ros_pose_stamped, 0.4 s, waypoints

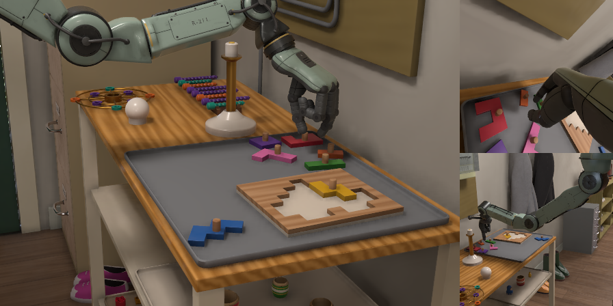R 787 -302 67, 0 0 -100, 43 -90 0, 10, tips 19 36 148, 21 76 150, 8 53 89, -13 48 80. Camera -84 -1263 478, 54 77 -34, 82 -57 1
pose: {position: {x: 0.7867, y: -0.3017, z: 0.0666}, orientation: {x: 0.976, y: 0.218, z: -0.002, w: 0.001}}
gripper: {position: 0.0097}
thumb: {thumb_x: 0.0192, thumb_y: 0.0358, thumb_z: 0.1482}
index: {index_x: 0.0208, index_y: 0.0763, index_z: 0.1499}
middle: {middle_x: 0.0082, middle_y: 0.0529, middle_z: 0.0892}
ring: {ring_x: -0.0135, ring_y: 0.0483, ring_z: 0.0795}

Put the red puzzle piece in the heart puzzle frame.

pose: {position: {x: 0.8246, y: -0.2383, z: 0.0636}, orientation: {x: 0.948, y: 0.319, z: 0.001, w: 0.001}}
gripper: {position: 0.0101}
thumb: {thumb_x: 0.0193, thumb_y: 0.0355, thumb_z: 0.1482}
index: {index_x: 0.0208, index_y: 0.0771, index_z: 0.1499}
middle: {middle_x: 0.0081, middle_y: 0.0529, middle_z: 0.0893}
ring: {ring_x: -0.0135, ring_y: 0.0484, ring_z: 0.0790}
